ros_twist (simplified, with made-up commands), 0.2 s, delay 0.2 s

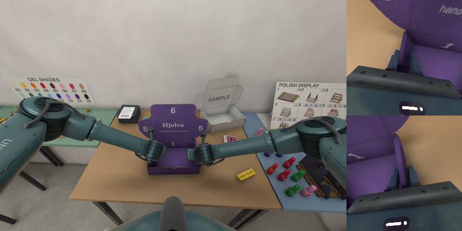R 508 -111 841, 54 3 -84, 4 -100 0, 24. L 512 105 869, 57 17 -81, 3 -98 -19, 28. Base. Head 0 40. Camera 110 1 1432, 77 0 -64, 0 -100 0

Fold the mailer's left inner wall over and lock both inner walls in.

right_twist: {linear: {x: 0.000, y: 0.000, z: 0.000}, angular: {x: 0.00, y: 0.00, z: 0.00}}
right_gripper: {position: 0.024}
left_twist: {linear: {x: 0.000, y: 0.009, z: 0.003}, angular: {x: -0.51, y: -0.01, z: 0.01}}
left_gripper: {position: 0.015}
cmd_vel: {linear: {x: 0.000, y: 0.000}, angular: {z: 0.00}}
head: {pan: 0.00, tilt: 0.00}
